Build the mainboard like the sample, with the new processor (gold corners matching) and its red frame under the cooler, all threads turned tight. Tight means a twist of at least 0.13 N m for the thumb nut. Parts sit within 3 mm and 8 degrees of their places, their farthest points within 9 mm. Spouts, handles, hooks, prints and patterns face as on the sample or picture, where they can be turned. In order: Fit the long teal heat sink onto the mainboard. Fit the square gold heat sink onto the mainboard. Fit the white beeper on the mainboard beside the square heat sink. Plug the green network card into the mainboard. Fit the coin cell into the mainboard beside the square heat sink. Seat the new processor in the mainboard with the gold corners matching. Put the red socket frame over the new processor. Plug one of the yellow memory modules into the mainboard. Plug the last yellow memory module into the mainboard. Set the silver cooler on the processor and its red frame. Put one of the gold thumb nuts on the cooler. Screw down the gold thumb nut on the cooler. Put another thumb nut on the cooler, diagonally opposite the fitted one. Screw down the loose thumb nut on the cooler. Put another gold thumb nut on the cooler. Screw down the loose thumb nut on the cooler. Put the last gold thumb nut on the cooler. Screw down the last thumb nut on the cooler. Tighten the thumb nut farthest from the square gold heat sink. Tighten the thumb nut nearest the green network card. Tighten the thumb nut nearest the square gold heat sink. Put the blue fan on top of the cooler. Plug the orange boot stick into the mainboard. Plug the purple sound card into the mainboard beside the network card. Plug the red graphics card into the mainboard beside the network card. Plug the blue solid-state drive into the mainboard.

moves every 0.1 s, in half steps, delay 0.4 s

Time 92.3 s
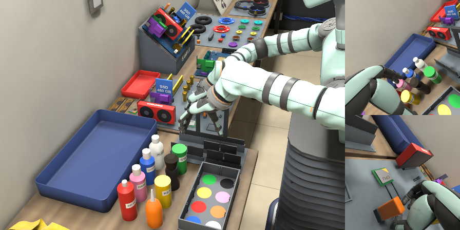C536 R514713541500600500400500498008t514524591i515552592m505536562e583674601 L512654440506600498594494466080t513510603i518411604m503410605e591609388

R519444524500506500500t500503499
R536454550500510500500m500500497
R550472571500512500500
R558484583500514500500
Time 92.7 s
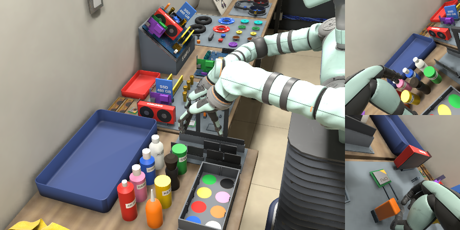C536 R514710542500600500400500498008t514524590i515552592m505536559e583673601 L512655440506600498594494466080t513510603i518411604m503410605e591609388

R562490587500516500500i500496498m500501498
R564492588501516499500
R561492588501516499500
R561494588500518497500
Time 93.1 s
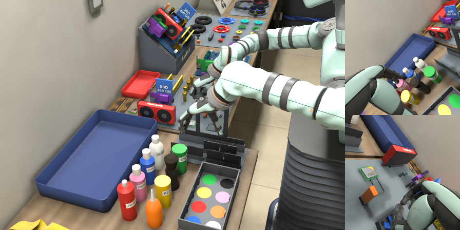C536 R520702551500600500400500505008t515524591i515552592m505537556e588668611 L512655440506600498594494466080t513510603i518411604m503410605e591609388

R561494588500518497500
R562494590501516499500
R564492588500516500500
R562492587500516500500
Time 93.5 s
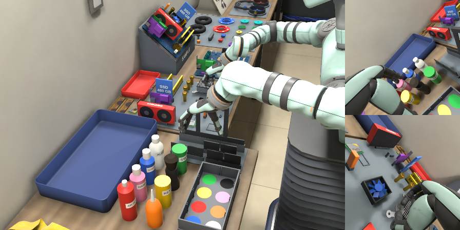C536 R533700570499600500401499517008t515524591i515552592m505537554e603665625 L512654440506600498594494466080t513510603i518411604m503410605e591610388

R559492587501516499500
R559492587501516499500
R559494584500516500500
R556500579500516500500
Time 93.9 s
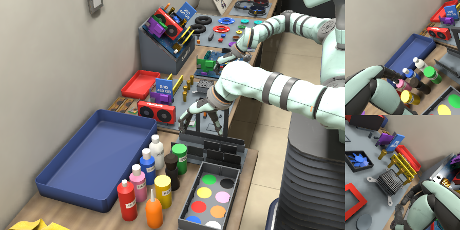C536 R547699590499600500404499529008t515524591i515552592m505538554e623659636 L512654440506600498594494466080t513510603i518411604m503410605e591610388

R548508569501514499500
R534528549
R520542529500504500500
R509538514
